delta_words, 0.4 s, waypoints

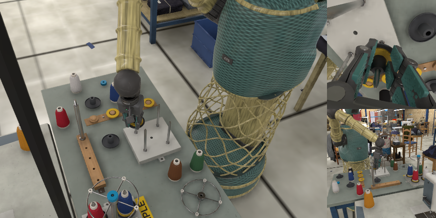R -63 863 783, 6 98 20, -97 1 25, 26. Base. Camera 980, 4 71 70, 100 -6 0

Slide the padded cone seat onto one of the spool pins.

R right 1 down 51 tipaway 0 close 4 B500500500
